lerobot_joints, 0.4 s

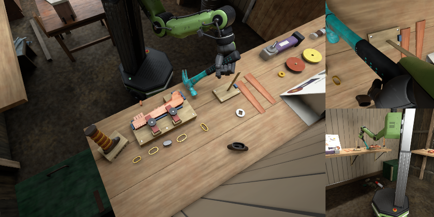R joints 51 25 73 -92 -103, 657 -478 1040, 29 -87 -40, 39 49 -78, 0, tips 36 65 102, 20 37 69, 5 36 69, -10 34 66. Torso joints 695. Base. Camera 603 -944 1623, -18 39 -90, 92 40 -1
{"j1.pos": 51.0, "j2.pos": 24.8, "j3.pos": 73.1, "j4.pos": -91.6, "j5.pos": -103.1, "grip.pos": 0, "thumb_x.pos": 35.7, "thumb_y.pos": 65.2, "thumb_z.pos": 101.9, "index_x.pos": 19.9, "index_y.pos": 37.4, "index_z.pos": 68.7, "middle_x.pos": 5.2, "middle_y.pos": 35.7, "middle_z.pos": 69.4, "ring_x.pos": -9.8, "ring_y.pos": 33.8, "ring_z.pos": 66.3, "t1.pos": 695.3, "forward.pos": 0.0, "left.pos": 0.0, "turn_left.pos": 0.0}

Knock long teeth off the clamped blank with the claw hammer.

{"j1.pos": 51.9, "j2.pos": 23.2, "j3.pos": 69.5, "j4.pos": -91.8, "j5.pos": -109.0, "grip.pos": 0, "thumb_x.pos": 33.7, "thumb_y.pos": 70.4, "thumb_z.pos": 98.8, "index_x.pos": 20.1, "index_y.pos": 45.5, "index_z.pos": 54.8, "middle_x.pos": 6.4, "middle_y.pos": 44.0, "middle_z.pos": 53.6, "ring_x.pos": -9.4, "ring_y.pos": 39.9, "ring_z.pos": 46.4, "t1.pos": 692.9, "forward.pos": 0.0, "left.pos": 0.0, "turn_left.pos": 0.0}
